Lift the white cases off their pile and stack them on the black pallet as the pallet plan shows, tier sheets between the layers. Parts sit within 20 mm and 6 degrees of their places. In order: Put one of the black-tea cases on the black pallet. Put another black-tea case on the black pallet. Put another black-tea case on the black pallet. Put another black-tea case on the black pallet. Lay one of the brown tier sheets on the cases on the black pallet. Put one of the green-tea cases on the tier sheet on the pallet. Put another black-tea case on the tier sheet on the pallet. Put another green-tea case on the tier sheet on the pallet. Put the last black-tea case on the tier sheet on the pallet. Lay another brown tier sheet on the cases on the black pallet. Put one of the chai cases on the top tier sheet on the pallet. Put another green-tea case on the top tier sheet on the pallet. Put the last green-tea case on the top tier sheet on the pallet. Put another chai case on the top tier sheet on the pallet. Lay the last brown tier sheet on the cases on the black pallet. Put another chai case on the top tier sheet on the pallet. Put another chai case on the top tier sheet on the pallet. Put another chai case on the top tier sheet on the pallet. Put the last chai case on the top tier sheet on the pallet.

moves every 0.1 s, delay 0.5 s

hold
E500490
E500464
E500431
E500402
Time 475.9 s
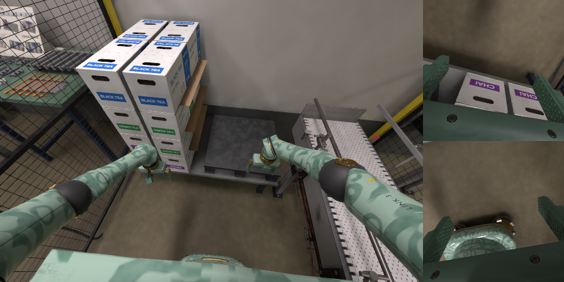C552 R564682342500600500600500491110e575583286 L436689338500600500400500508110e417596279 E505551

E500388
E500394
E500420
hold
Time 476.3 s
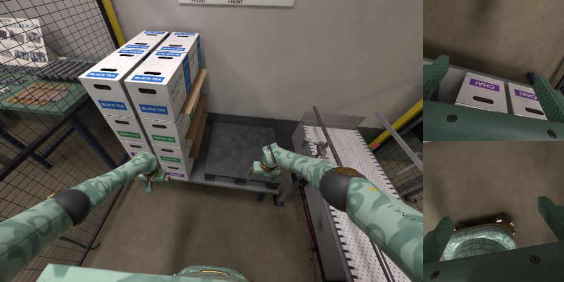C549 R564683342500600500600500491110e575584286 L436690337500600500400500508110e417597278 E505549

hold
hold
hold
hold
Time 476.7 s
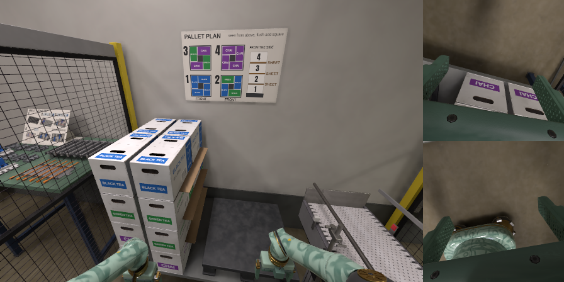C522 R564694338500600500600500491110e575595282 L436702334500600500400500508110e418609275 E505521

hold
hold
R504492496500501500500
R508482490500503500500
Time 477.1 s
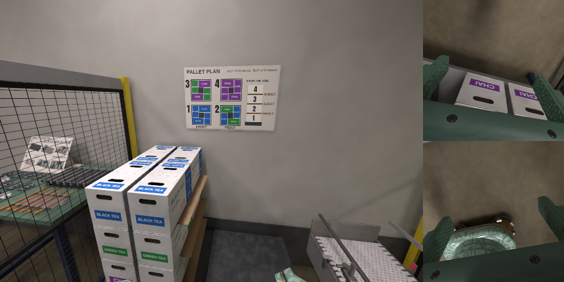C515 R564697338500600500600500491110e575598282 L436704334500600500400500508110e418611275 E505515

R515470483500505500500
R518461476500506500500
R520456473499507500500 L500499499
R521455473499508501500
R521455473499508501500
R521455473499508500500
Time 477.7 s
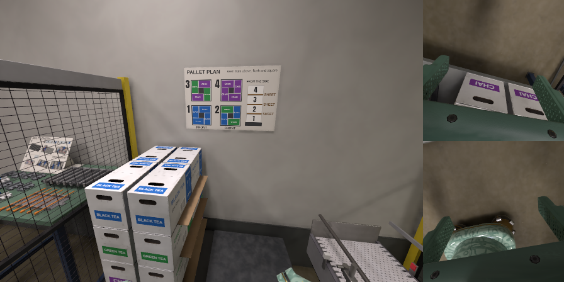C515 R565694337501600500599500489110e584595282 L436705334500600499400500508110e418611275 E505515

R521455474499508500500
R521455474499508500500
R521454473499508500500
R521454473499507500500
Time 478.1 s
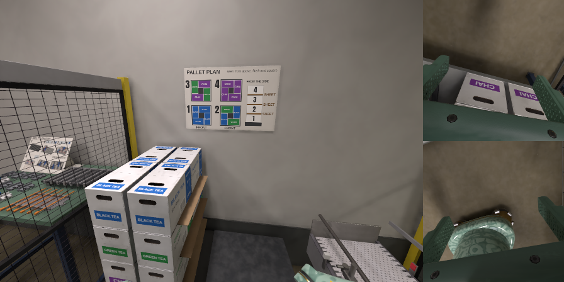C515 R573676327501600501598500480110e608582277 L436705334500600499400500508110e418611275 E505515

R521455474499507500500
R520455474499508500500
R520455474499508500500
R521455473499508500500
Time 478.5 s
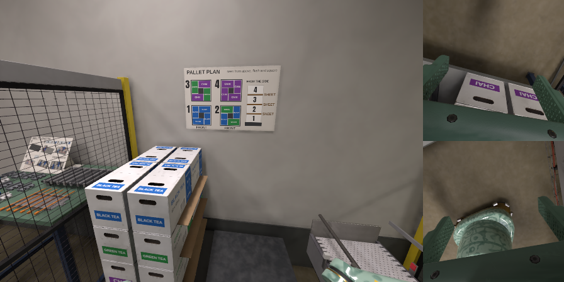C515 R582657316500600501595500468110e623569266 L436705334500600499400500508110e418611275 E505515

R521455473499508500500
R521455474499508500500
R521455474499507500500
R520455474499507500500
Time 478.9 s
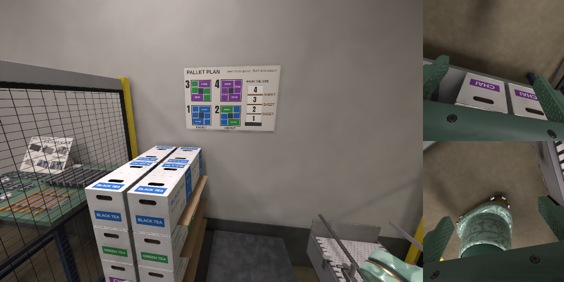C515 R590638305500600501591500458110e634559252 L436705334500600499400500508110e418611275 E505515

R520455474499508500500
R521455474499508500500
R521455474499508499500
R521455474499508499500
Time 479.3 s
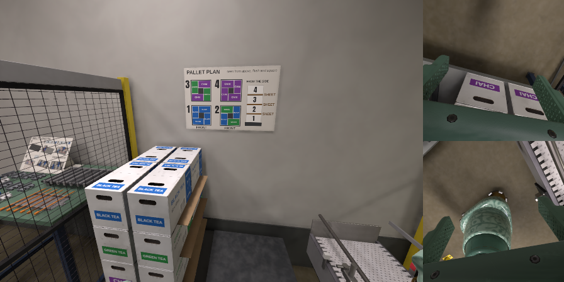C515 R599619294500600501585501448110e640553234 L436705334500600500400500508110e418611275 E505515

R520455474499507500500
R519457475499507500500
R515466480499506500500
R510477487499504500500
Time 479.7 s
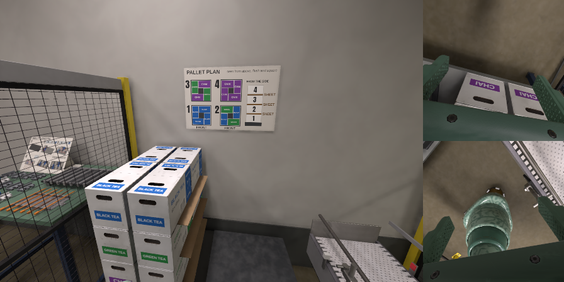C515 R608600283499600501579501439110e641553218 L436705334500600500400500508110e418611275 E505515

R505488494
hold
hold
hold
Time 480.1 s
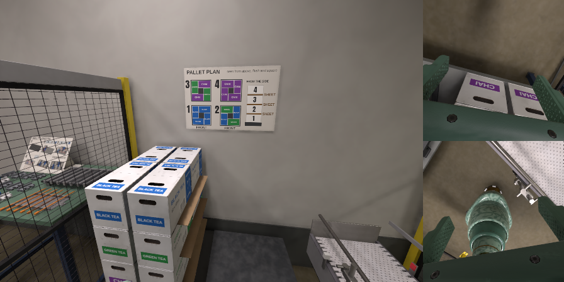C515 R616581272500600501572501431110e640553209 L436704334500600500400500508110e418611276 E505515

E506508
E521530
E538556
E548571
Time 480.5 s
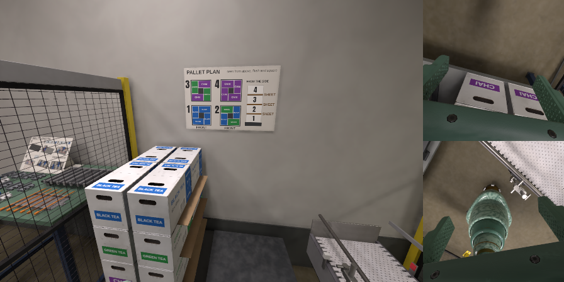C515 R619575269500600501570501429110e640552207 L436705334500600500400500508110e418611275 E505515

E542563
hold
hold
hold
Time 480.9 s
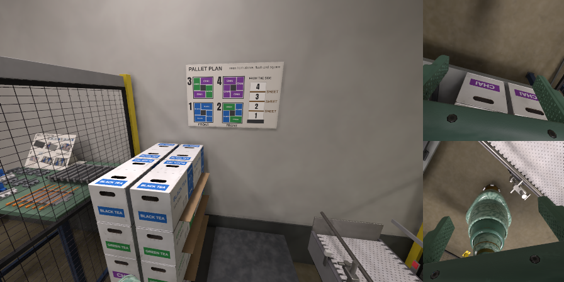C517 R620574266500600500568500427110e640551204 L439704336500600500401500511110e419611278 E506517

hold
hold
hold
hold
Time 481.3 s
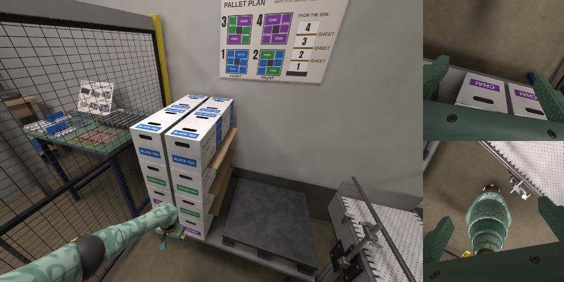C532 R625568245500600500554500416110e634545181 L459697346500600500404500528110e429604292 E516532

L499490501501503500500
L498479503502506501500
L496465506504509502500
L495454508505513503500
L495447509505515503500
L495445509505515503500
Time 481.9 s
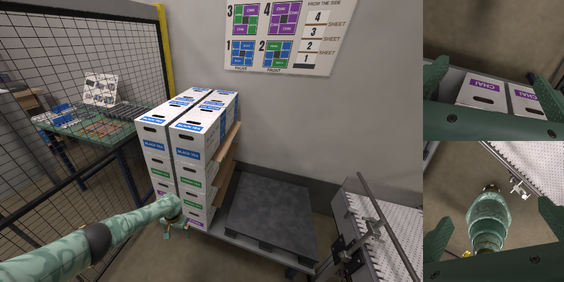C533 R626567244500600500553500415110e633544179 L461697346500600500404500529110e430603293 E517533

L495444510505516503500
L495444510505516503500
L495444510505516503500
L495444509505515503500
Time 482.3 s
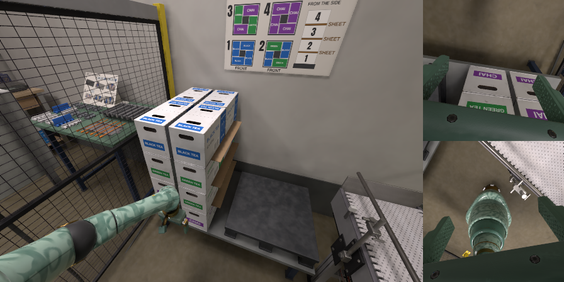C533 R626567244500600500553500415110e633544179 L460683348498600505409496541110e420600293 E517533

L495443510505515503500
L495443510505516504500
L496444510506516504500
L496443510506516503500
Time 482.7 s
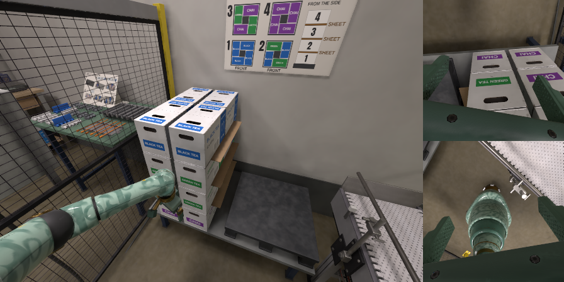C533 R626567244500600500553500415110e633544179 L458659353496599514421488561110e409592295 E517533

L496443509505516503500
R500499499 L496443509505516503500
L496444510505515503500
L496444510506515503500
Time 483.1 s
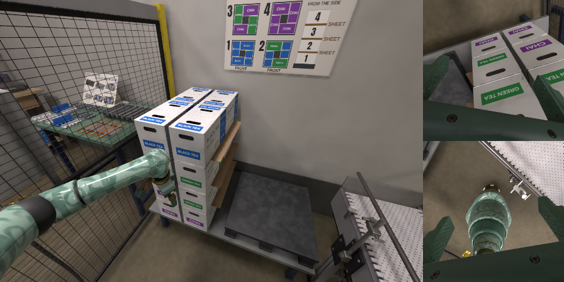C533 R626567244500600500553500415110e633544179 L456635356496597523438479576110e402582298 E517533

L497444509506516503500
L496444509506516503500
L496444510505516503500
L497445510505515503469
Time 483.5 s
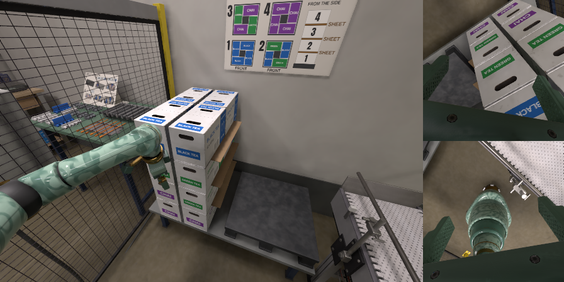C533 R626567244500600500553500415110e633544179 L454611360498595532459470586110e398572300 E517533

L498444511506516503500
L498445512507517503460
L498447513507516503468
L498453514506515503476e514486511
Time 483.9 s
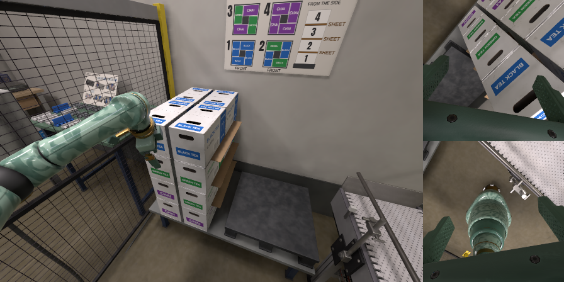C533 R626567244500600500553500415110e633544179 L453587365503591540481461590110e397563302 E517533

L500467516505513503500
L501482515504510502500
L501493509
L500498503
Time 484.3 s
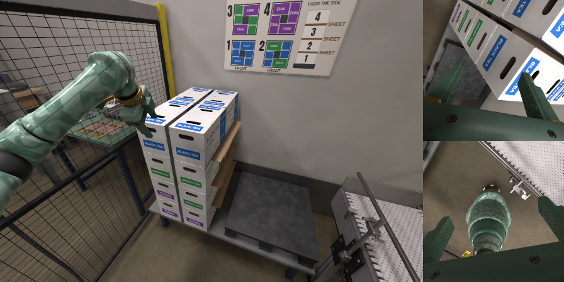C533 R626567244500600500553500415110e633544179 L452564370509588546505453588068e399554306 E517533

hold
hold
hold
B503500499
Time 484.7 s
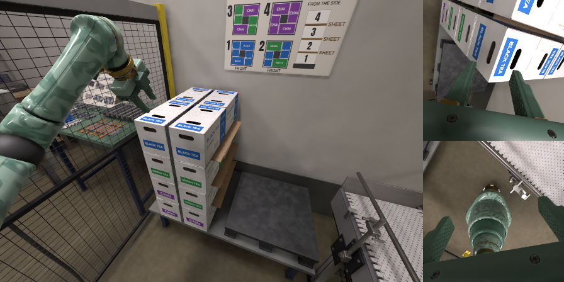C533 R626567244500600500553500415110e633544179 L452549376515585550524448582044e404550310 E517533

B507499498
B511499496
B516498494
B520497493
B524497492
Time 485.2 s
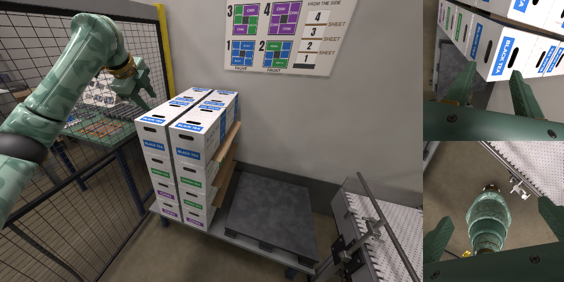C533 R626567244500600500553500415110e633544179 L452548377516585551525447581044e405550310 E517533

B526497491
B528497491
B529497490
B530497490
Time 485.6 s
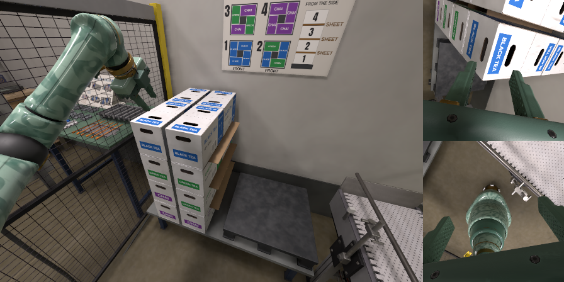C533 R626567244500600501553500415110e633544179 L452548377516585551525447581044e405550310 E517533

B529496490
B527497491
R500500499 B524497492
B521497493
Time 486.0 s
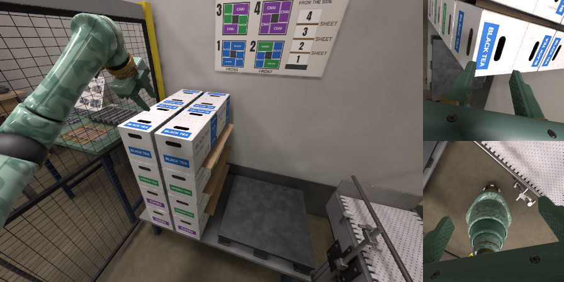C533 R626567244500600500553500415110e633544179 L452549377516585551525447581044e405550310 E517533

B517498494
B513499496
B508499497
hold
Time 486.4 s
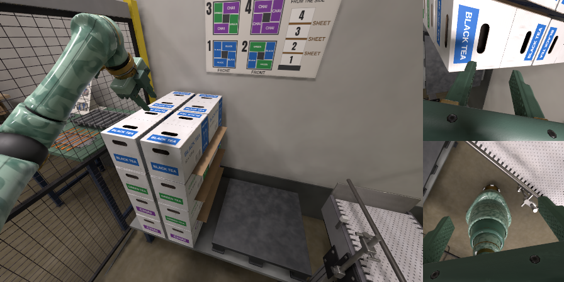C533 R626567244500600500553500415110e633544179 L452549377516585551525447581044e405550310 E517533

hold
hold
hold
hold
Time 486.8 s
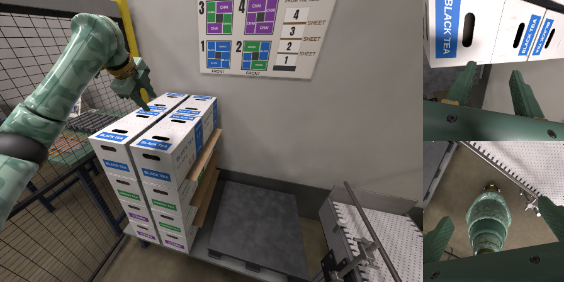C533 R626567244500600500553500415110e633544179 L452549377516585551525447581044e405550310 E517533

hold
hold
R500500499 L500500499
R500506500e498497496 L500506500e495500498
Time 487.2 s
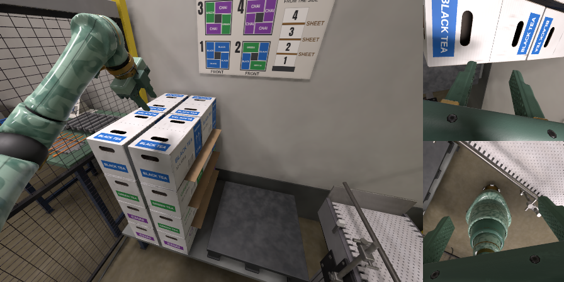C533 R626567244500600500553500415110e633544179 L452548377516585551525447581044e405550310 E517533

R500514501e496496493 L500514501e491503498
R500521500e494497491 L500522501e490510498
R500523500e492496490 L500525501e491513499
R500522500500500501500e491495491 L500522500e493514500
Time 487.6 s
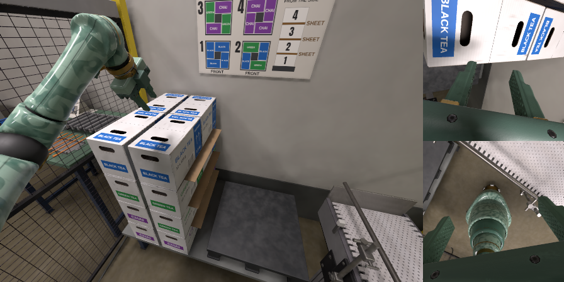C533 R626567244500600500553500415110e633544179 L452549377516585551525447581044e405550310 E517533

R499521499e491496493 L500520499e495516501
R500519500e490496494 L500518500e496514502
R500519500e487493494 L500519500e495515502
R499519499e484489494 L499519499e495517502
